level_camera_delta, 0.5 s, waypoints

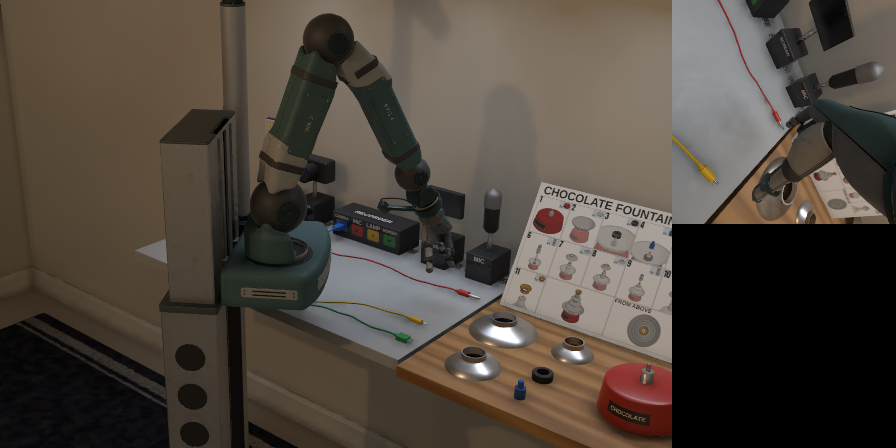R 244 832 1856, 13 92 -37, 53 25 81, 71, tips 15 -12 123, 15 104 124, 6 43 74. Base. Camera 946, 0 37 93, 100 -1 0

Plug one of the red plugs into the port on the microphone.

R515522521504498492462t500528485i500474484m500500500 B500500500
